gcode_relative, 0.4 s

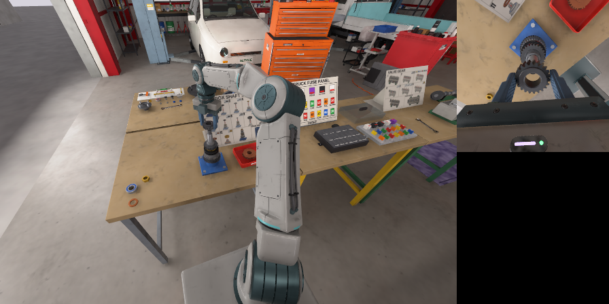R 646 -6 269, 0 1 -100, -70 -72 -1, 57. Camera 1 123 723, 68 -23 -69, -33 -95 0

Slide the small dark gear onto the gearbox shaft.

G91 G1 X-0.2 Y-0.2 Z-3.4 A0.0 B0.0 C0.0 S46.2
